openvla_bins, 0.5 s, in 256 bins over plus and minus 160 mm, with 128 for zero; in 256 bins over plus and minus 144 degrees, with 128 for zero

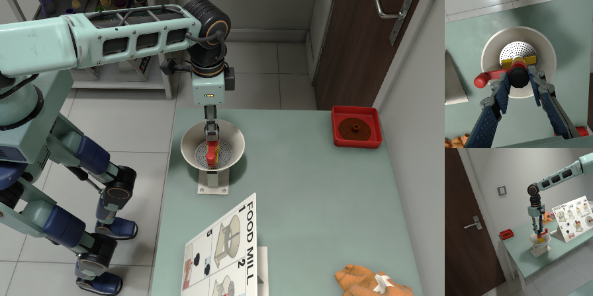R -25 -50 889, 2 58 82, -4 -82 58, 32. Camera 888, -2 -58 -82

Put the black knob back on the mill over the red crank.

128 130 131 128 128 128 0
